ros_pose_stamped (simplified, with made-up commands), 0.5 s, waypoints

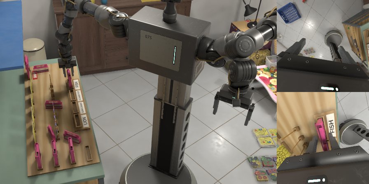R 26 -687 115, 0 0 -100, -70 71 1, 38. L 409 432 572, 0 0 -100, 0 -100 0, 110. Base. Camera 1414 578 1439, -69 -37 -62, -49 87 2
right_pose: {position: {x: 0.0265, y: -0.6867, z: 0.1145}, orientation: {x: 0.381, y: -0.924, z: -0.003, w: 0.001}}
right_gripper: {position: 0.0378}
left_pose: {position: {x: 0.4090, y: 0.4325, z: 0.5720}, orientation: {x: -1.000, y: 0.000, z: 0.000, w: 0.000}}
left_gripper: {position: 0.1100}
base: {forward: 0.0000, left: 0.0000, turn_left: 0.000}

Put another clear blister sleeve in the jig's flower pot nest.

right_pose: {position: {x: 0.0401, y: -0.6754, z: 0.1538}, orientation: {x: 0.381, y: -0.925, z: -0.001, w: -0.002}}
left_pose: {position: {x: 0.4097, y: 0.4332, z: 0.5724}, orientation: {x: -1.000, y: 0.000, z: 0.000, w: 0.000}}
base: {forward: 0.0001, left: 0.0000, turn_left: 0.001}
